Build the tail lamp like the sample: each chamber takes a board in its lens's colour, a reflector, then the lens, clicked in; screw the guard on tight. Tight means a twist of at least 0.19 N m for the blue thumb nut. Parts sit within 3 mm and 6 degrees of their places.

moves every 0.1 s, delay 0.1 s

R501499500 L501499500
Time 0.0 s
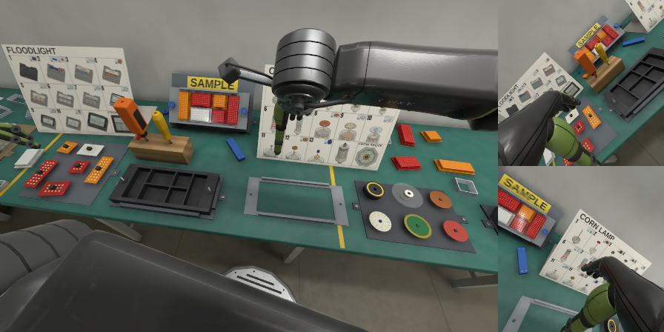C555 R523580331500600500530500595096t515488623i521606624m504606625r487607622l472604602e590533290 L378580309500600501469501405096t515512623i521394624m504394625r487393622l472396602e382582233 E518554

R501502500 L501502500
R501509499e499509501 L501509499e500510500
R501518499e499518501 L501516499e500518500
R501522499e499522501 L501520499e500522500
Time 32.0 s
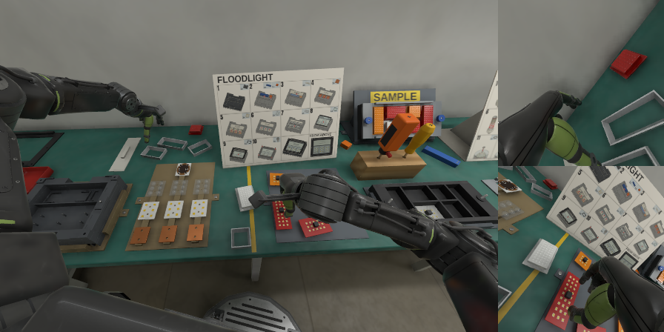C548 R526615317500600500495500600027t515517624i515575625m506544574r490540566l479539559e599593279 L409617402480598502488500401096t515512623i524396625m506394625r490460566l479461560e406535310 E512548

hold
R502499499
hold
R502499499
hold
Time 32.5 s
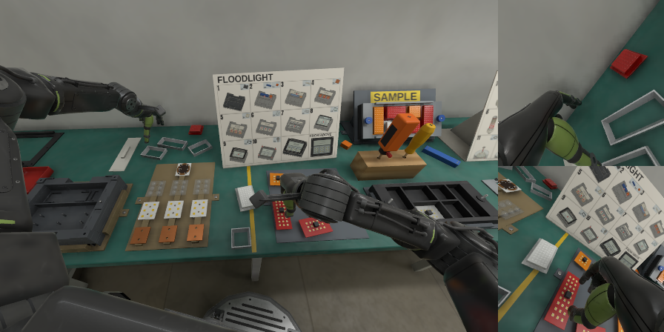C549 R527615317500600500495500600027t515517624i515575625m506544574r490540566l479539559e599593279 L409618402480598502488500401096t515512623i524396625m506394625r490460566l479461560e406535310 E512548

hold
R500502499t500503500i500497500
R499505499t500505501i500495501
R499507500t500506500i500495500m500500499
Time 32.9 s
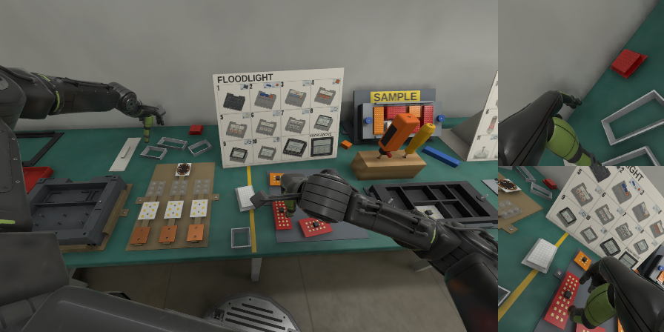C549 R527616317500600500494500600026t515518624i515575625m506544574r490540566l479539559e599593279 L409618402480598502488500401096t515512623i524396625m506394625r490460566l479461560e406536310 E512548

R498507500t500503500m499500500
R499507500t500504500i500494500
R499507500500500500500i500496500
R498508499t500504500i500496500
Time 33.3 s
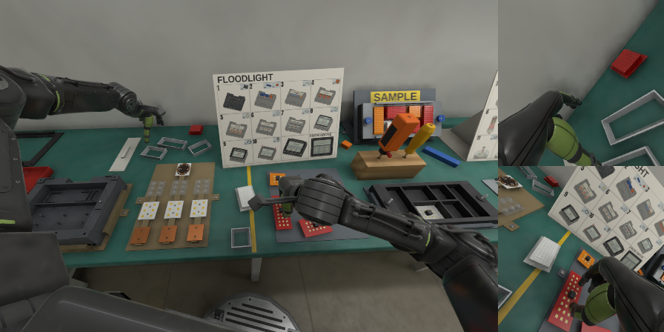C549 R526619318500600500494500600018t515524624i515569625m506543574r490540566l479539559e599595278 L409618402480598502488500401096t515512623i524396625m506394625r490460566l479461560e406536310 E512548

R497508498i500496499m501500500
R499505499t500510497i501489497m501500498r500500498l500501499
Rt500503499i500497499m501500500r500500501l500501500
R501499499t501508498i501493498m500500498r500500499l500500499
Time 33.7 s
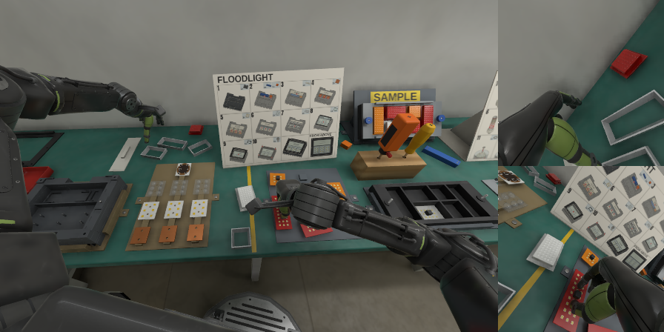C549 R525622318500600500494500600009t515529624i516562624m506543574r490540565l479539559e598597277 L409618402480598502488500401096t515512623i524396625m506394625r490460566l479461560e406536310 E512548

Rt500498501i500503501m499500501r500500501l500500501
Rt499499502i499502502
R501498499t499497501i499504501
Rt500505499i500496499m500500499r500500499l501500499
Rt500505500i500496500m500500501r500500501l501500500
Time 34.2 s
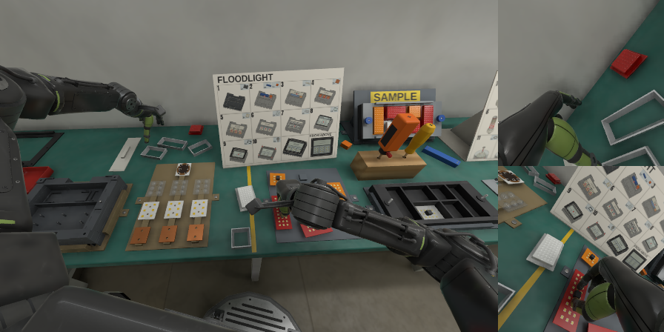C549 R525622318500600500494500600007t515531624i515562625m506543574r490540566l478539559e598597277 L409618402480598502488500401096t515512623i524396625m506394625r490460566l479461560e406535310 E512548

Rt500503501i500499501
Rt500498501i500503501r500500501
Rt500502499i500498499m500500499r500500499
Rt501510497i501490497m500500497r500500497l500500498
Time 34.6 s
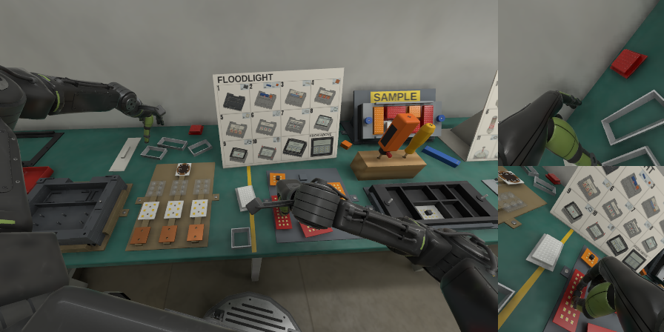C548 R525622318500600500494500600003t515534625i516560625m506543575r490540566l479539559e598597277 L409618402480598502488500401096t515512623i524396625m506394625r490460566l479461560e406536310 E512548

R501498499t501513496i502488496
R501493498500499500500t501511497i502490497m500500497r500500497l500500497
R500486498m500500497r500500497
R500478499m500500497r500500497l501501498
